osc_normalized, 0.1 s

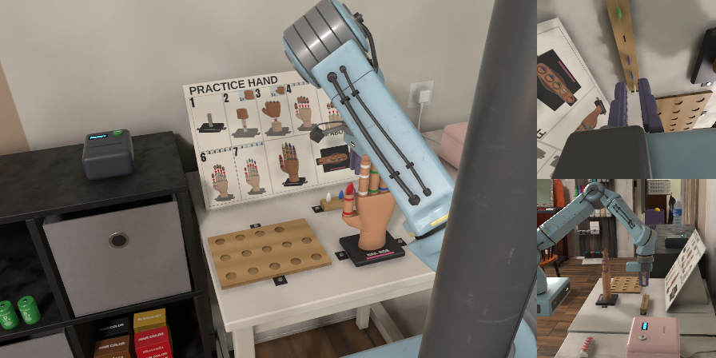R 594 -73 102, 0 0 -100, -100 -1 0, 14. Base. Camera -216 359 608, 83 -23 -51, -28 -96 -3

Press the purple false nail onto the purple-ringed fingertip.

[0.005, -0.004, -0.066, 0.009, 0.003, -0.004, 0.61, 0.000, 0.000, 0.000]
